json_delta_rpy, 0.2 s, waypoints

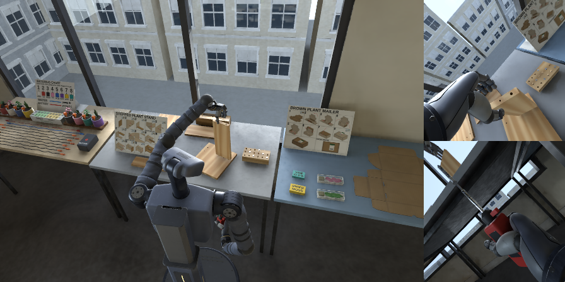R 332 -79 570, 59 80 5, 77 -58 26, 0, tips 23 33 125, 21 46 113, 6 33 95, -8 33 95, -25 45 105. L 647 -99 1159, 0 0 -100, -91 41 0, 51, tips 14 -14 124, 21 -80 125, 4 -80 125, -12 -81 122, -27 -82 109. Base. Camera -696 -348 2225, 72 17 -67, 16 -98 -8

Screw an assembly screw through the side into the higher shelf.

{"right": {"position": {"x": 0.0, "y": 0.4, "z": 0.3}, "rotation": {"roll": -0.2, "pitch": 0.1, "yaw": 0.0}, "thumb": {"thumb_x": -2.8, "thumb_y": 21.0, "thumb_z": -5.6}, "index": {"index_x": -1.2, "index_y": -13.5, "index_z": -8.3}, "middle": {"middle_x": 0.4, "middle_y": -7.4, "middle_z": -17.3}, "ring": {"ring_x": 2.3, "ring_y": -8.0, "ring_z": -10.8}, "little": {"little_x": 8.6, "little_y": -9.5, "little_z": -6.5}}, "left": {"position": {"x": 0.0, "y": 1.7, "z": -15.6}, "rotation": {"roll": -0.1, "pitch": 0.0, "yaw": 0.0}, "thumb": {"thumb_x": 0.1, "thumb_y": 0.3, "thumb_z": 0.0}, "index": {"index_x": 0.0, "index_y": -0.2, "index_z": 0.0}, "middle": {"middle_x": 0.0, "middle_y": -0.2, "middle_z": 0.0}, "ring": {"ring_x": 0.0, "ring_y": 0.2, "ring_z": 0.0}}, "base": {"forward": -0.1, "left": 0.0, "turn_left": 0.0}}
